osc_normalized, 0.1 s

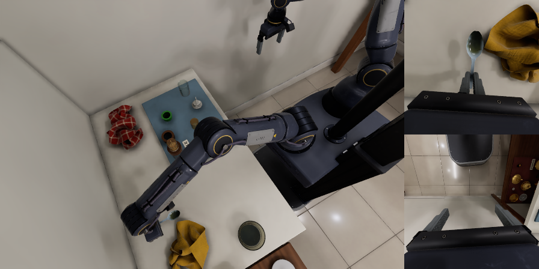R 445 -20 971, 0 0 -100, 0 100 0, 110. L 81 808 854, 0 6 -100, -100 10 1, 7. Base. Camera -77 616 1667, 41 -17 -90, -54 -83 -9

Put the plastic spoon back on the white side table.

[0.000, 0.000, 0.000, 0.000, 0.000, 0.000, -1.00, 0.013, 0.015, -0.062, -0.025, -0.005, 0.007, 0.92, 0.000, 0.000, 0.000]
